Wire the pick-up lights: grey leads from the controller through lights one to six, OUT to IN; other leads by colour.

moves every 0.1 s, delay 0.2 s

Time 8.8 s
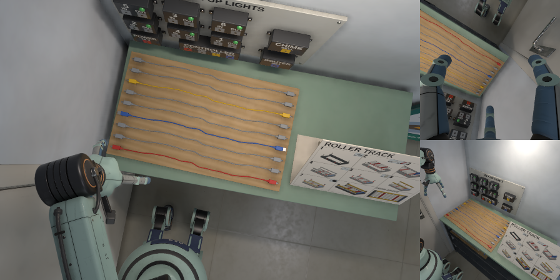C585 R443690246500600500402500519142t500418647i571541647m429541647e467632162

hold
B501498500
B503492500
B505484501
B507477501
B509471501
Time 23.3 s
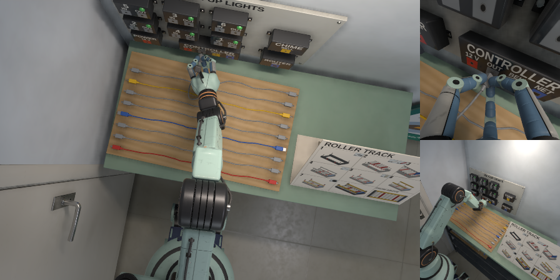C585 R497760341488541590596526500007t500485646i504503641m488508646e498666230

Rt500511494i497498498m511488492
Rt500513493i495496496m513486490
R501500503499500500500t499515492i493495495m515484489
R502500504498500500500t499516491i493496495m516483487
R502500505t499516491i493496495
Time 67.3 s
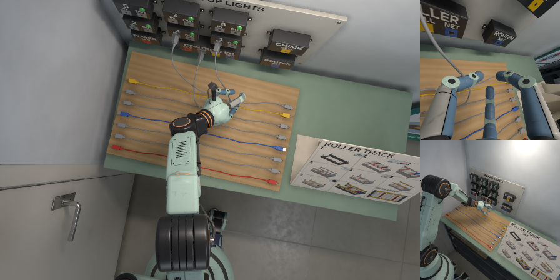C585 R528750306567555550566485426026t500478647i518510647m482510646e489651216

R534517504493518501500
R535517506494517502500
R535517507494517502500
R536517507494517503500
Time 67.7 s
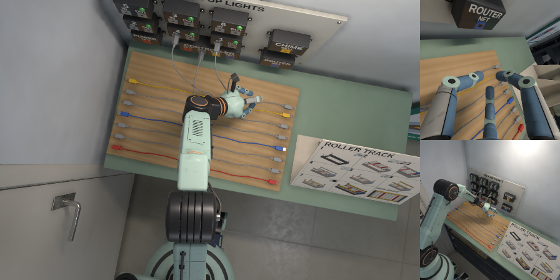C585 R543757306577559523544477413026t500478647i518510647m482510646e493661227

R535518506495517503500
R535520505495517504500
R532521503495516504500
R525520501496514503500
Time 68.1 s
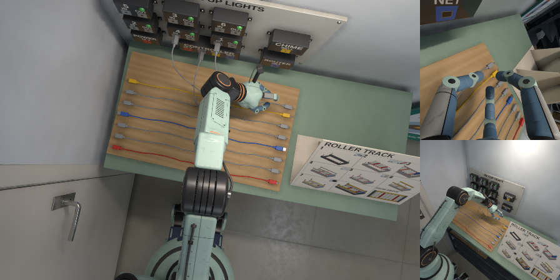C585 R558765308577564497521470407026t500478647i518510647m482510646e500676238

R518518500497511503500
R513514499498508503500
R508510498499506502500
hold
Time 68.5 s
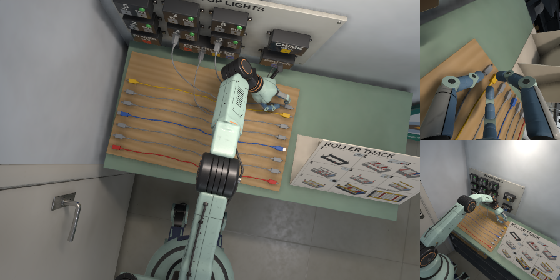C585 R569774308570568476503464407026t500478647i518510647m482510646e508695245

hold
hold
hold
R507504498
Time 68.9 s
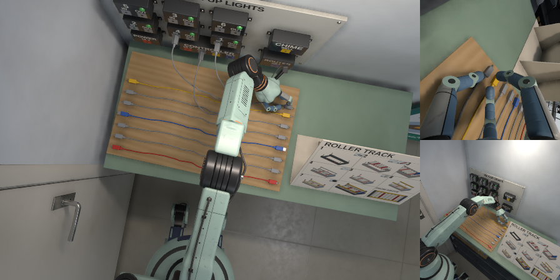C585 R571776307567569472499463407026t500478647i518510647m482510646e510700246

R514508495500499499500
R515511495
R512510496
R508509497
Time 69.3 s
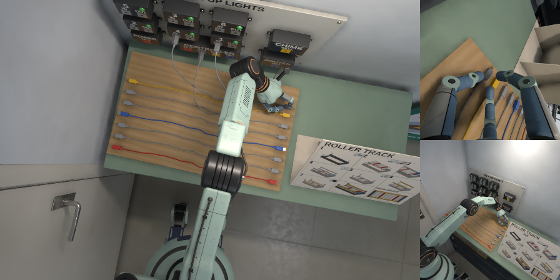C585 R574778306568568472499463407026t500478647i518510647m482510646e511700246

R504508498
hold
hold
hold
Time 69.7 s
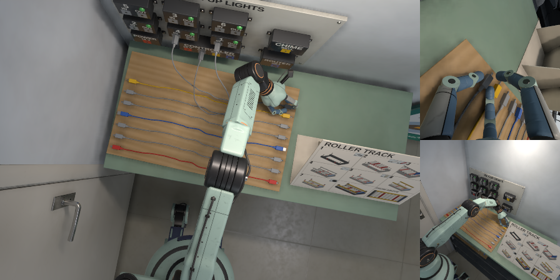C585 R578782305568568473499463407026t500479647i518510647m482510646e513702246

hold
hold
hold
hold
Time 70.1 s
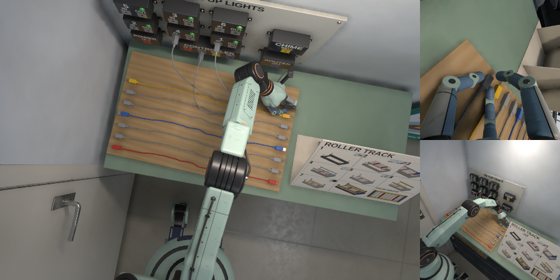C585 R578782305568568473499464407025t500480646i518510647m482510646e513702246

hold
hold
hold
Rt500498501
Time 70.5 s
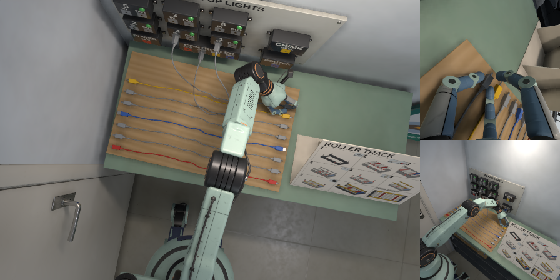C585 R578782305568568473499464407025t500480646i518510647m482510646e513702246

hold
hold
Rt500504501i496498500m504498500
hold
Rt500505500i496498500
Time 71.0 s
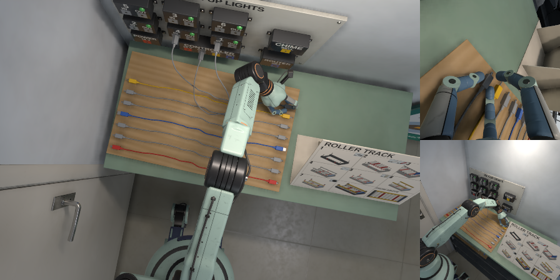C585 R578782305568568473499464407025t500480646i518510647m482510646e513702246

Rt500505500i496497500m504498500
R500501500t500502499i498499499m502499499
Rt500508496i491495495m510494495
Rt500512493i486492491m515490490
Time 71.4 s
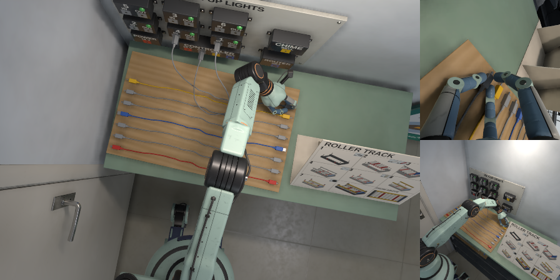C585 R578782305568568473499463407017t500484647i514508647m485509647e513702246

Rt500508496i492495495m510492494
R500498500t500507497i498499499m507491496
R499495500t500508497m508490495
R497491501t500510495i498499499m510488493
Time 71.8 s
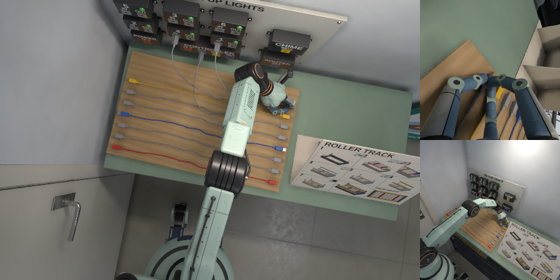C585 R578783305568568473499463407006t500486646i505503641m489510645e513703246

R496487501t500512494i496498498m512487491
R496487501
R498492500m511486492
Ri498499499
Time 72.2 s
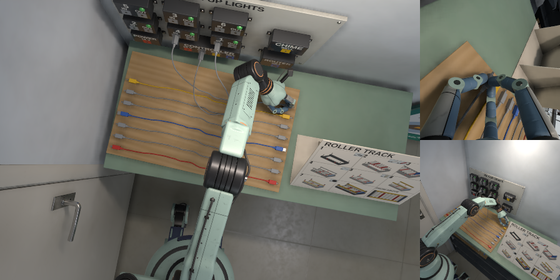C585 R577778305568568473499463407006t500486646i504502641m488510646e513700246

hold
hold
R493493502500499500500
R485485503499497500500m511485491
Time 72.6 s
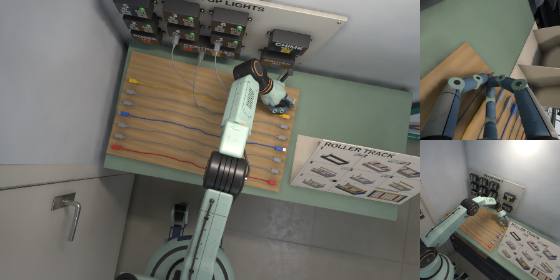C585 R576777305568568473499463407005t500486646i503502641m488509646e512699245

R478477501499493500500
R475473499498489500500
R472467498497486499500i499500500m511485491
R470464498496484499500
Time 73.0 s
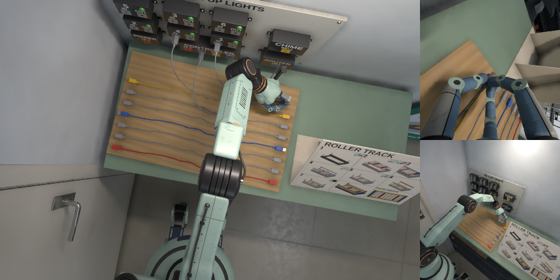C585 R569770306570568477506462408005t500486646i503502641m487509646e509692244

R469463498496483499500
R469463497496483499500
R469462497496482499500
R470463497497483499500t499513493m512484490
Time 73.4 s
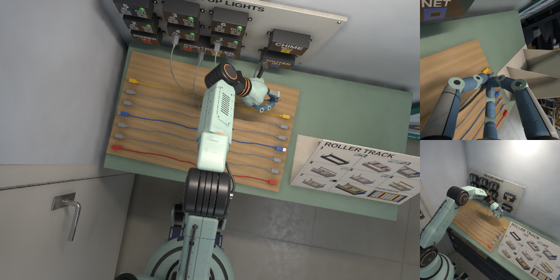C585 R558756306575566490525458413005t500486646i503502641m487508646e500673236

R470463497497483499500i500501501
R469463498496483498500i501501501
R469465499496483498500i499500500m513483489
R469467501497483498500i501500500m512484490
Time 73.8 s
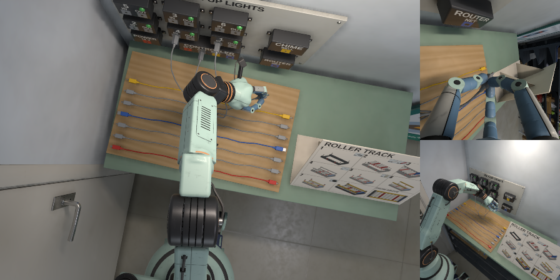C585 R543737305576564509549452427006t500486646i503503641m487508646e493658223

R468469503498483498500
R467472505497483497500t499513493
R465475509497482497500
R464478512498482497500t500508496m508491494
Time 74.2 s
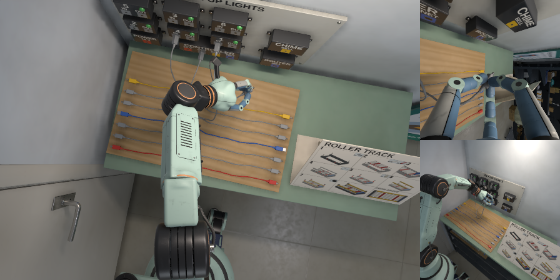C585 R529723306574562526564447444006t500486646i504503641m487508646e489648212

R464482514498483497500
R463485517498483497500
R462488519498483497500
R461490522498482497500t499510495m510488493
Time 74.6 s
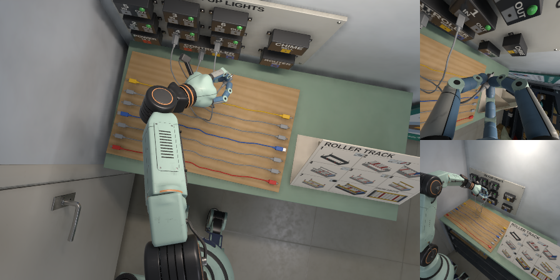C585 R513714312568560543574442465007t500486646i504503641m487509646e485644205

R460491523499482497500t499511494i498499499m511487492
R461492524499482497500t499513493i496497497m513485490
R466494526499482497500t499512494i497498498m512486491
R473496528500482497500t499513493i495497497m514485490
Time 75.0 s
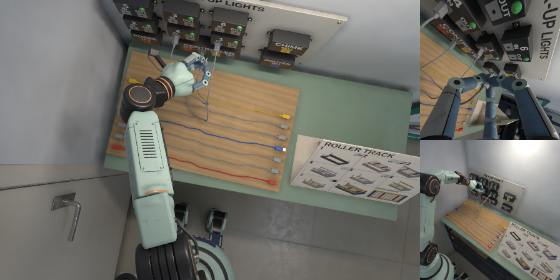C585 R495709322557558558577438487006t500486646i504503641m487509645e482644206

R484499529500484497500t499515492i494497496m516483488
R494502528500487497500t499516491i492496495m518482486
R501503525500489498500t499516491
R503503519500492499500t499517491i494497496
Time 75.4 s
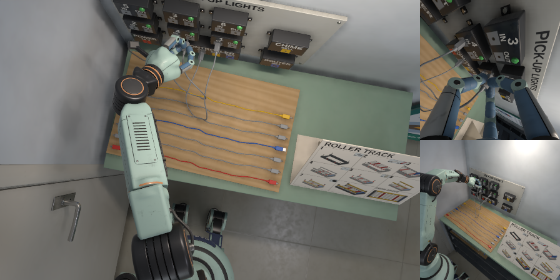C585 R485708334544557569575434506005t500486646i502502640m487508645e480647209

R503502510501495499500t499517491i495497497
R501501503t499512494i502501502m512486491
Rt499512494
Rt499513494
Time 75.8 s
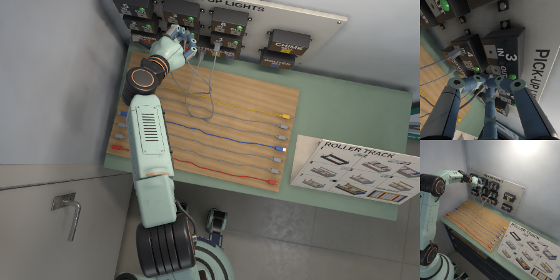C585 R486710341538556574572432514004t500486646i501501639m487508645e481649213

Rt499513494
hold
R500500501
R501499502498501501500
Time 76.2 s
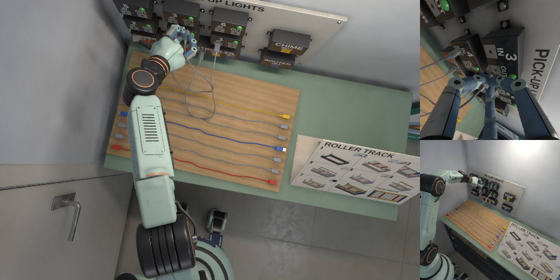C585 R486710341538556574572432514005t500486647i503502641m487508645e481649213

R502499504497502501500
R502499505497502500500
R501500505498501500500
R501500504
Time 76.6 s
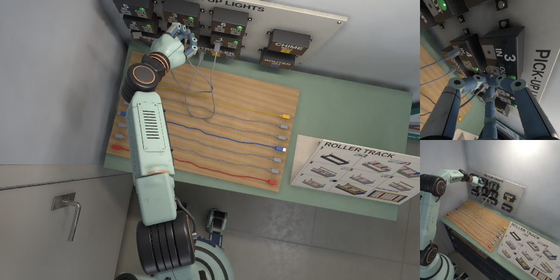C585 R486709343539558572573433514005t500486647i503502641m487508645e481650215

R501500503
R501500503
R501500503
hold
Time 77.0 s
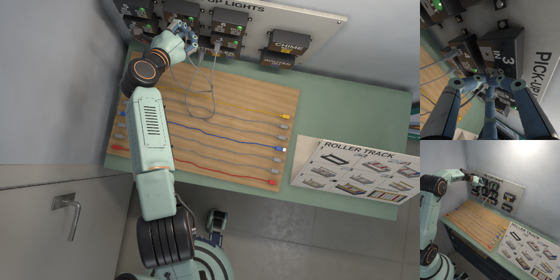C585 R487710344539559571573434515005t500486647i503502641m487508645e480652217

R500500502t499515491i495497496m515485489
Rt499517491i493495495m517484488
Rt499518490i494496495m518483486
Rt499517490i495497496
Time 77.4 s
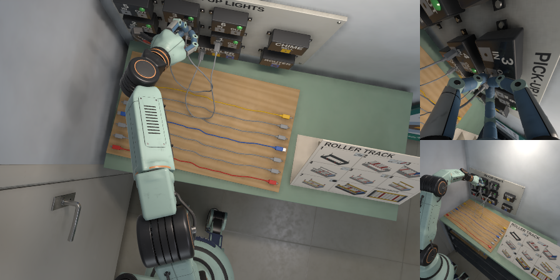C585 R487709345539559571573434515005t500486646i502502641m487508645e480652217

R501502503502500500500t499517491m518483487
R501502504503500500500t499517490i496498497m517483487
R501502505t499516491i496498498
R502502506t499516491
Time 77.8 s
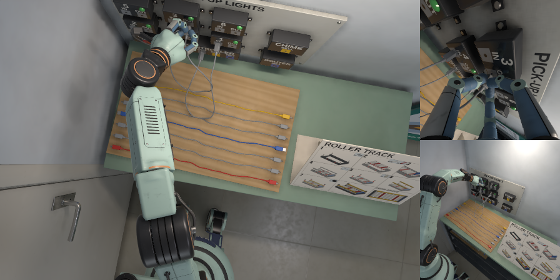C585 R487709345539558571573434514004t500486646i501501639m487507645e480652217

R502502507t499517491
R502502507t499517491
R503503507t499517491i497499499
R503503508t499517491
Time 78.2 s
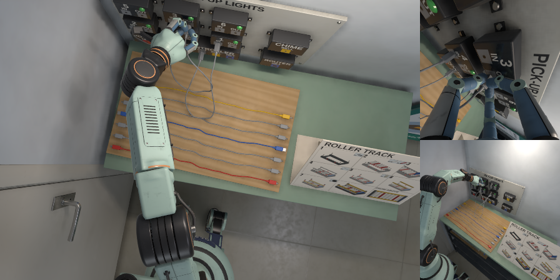C585 R487709346539557572573433513004t500486646i501500639m486507645e480653218

Rt499517491
Rt499517490
Rt499517490
Rt499517490i498499499
R502502504t498517491
